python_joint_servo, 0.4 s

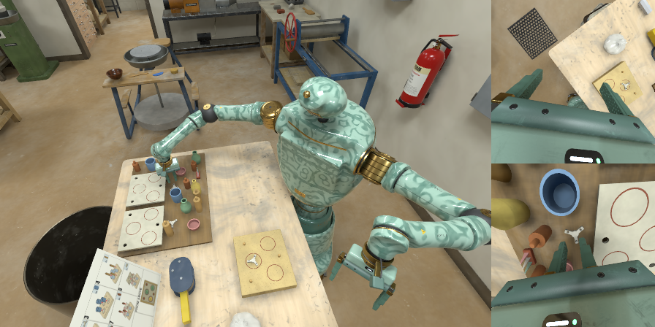R joints 80 68 -85 66 116 -89 -40, 495 -556 824, 0 2 -100, 90 -44 -1, 24. L joints 137 74 -108 115 125 -105 79, 481 376 1085, 35 3 -94, 10 -100 1, 110. Torso joints 278. Base. Camera 844 343 1828, -49 -50 -72, -69 72 -3
right.servo_j([1.392, 1.183, -1.478, 1.149, 2.021, -1.557, -0.701])
right.gripper.move(0.024)
left.servo_j([2.383, 1.291, -1.890, 2.009, 2.176, -1.831, 1.374])
left.gripper.move(0.110)
torso.move(0.278)
base.move(0.000, 0.000, 0.000)

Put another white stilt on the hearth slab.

right.servo_j([1.354, 1.161, -1.467, 1.062, 2.010, -1.504, -0.782])
